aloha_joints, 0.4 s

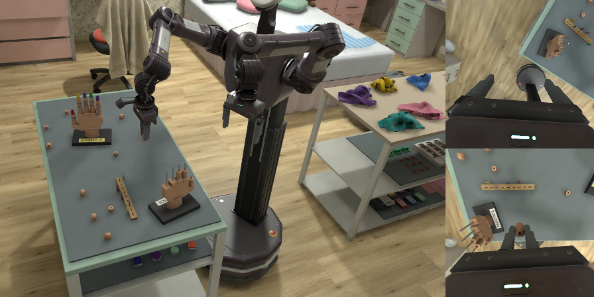R joints 118 14 -124 70 -74 34 -15, 591 -120 1099, 0 -1 -100, -37 -93 1, 20. L joints 148 24 -140 81 -84 52 126, 527 249 1265, 0 0 -100, 0 -100 0, 110. Torso joints 798. Base. Camera 1450 821 1978, -67 -46 -59, -62 78 10
[2.576, 0.421, -2.437, 1.413, -1.463, 0.909, 2.203, 1.00, 2.053, 0.240, -2.160, 1.223, -1.298, 0.588, -0.269, 0.18, 0.798, 0.000, 0.000, 0.000]

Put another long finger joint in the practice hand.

[2.574, 0.412, -2.433, 1.411, -1.464, 0.910, 2.209, 1.00, 2.053, 0.251, -2.161, 1.228, -1.295, 0.586, -0.272, 0.00, 0.798, 0.009, 0.064, 0.151]
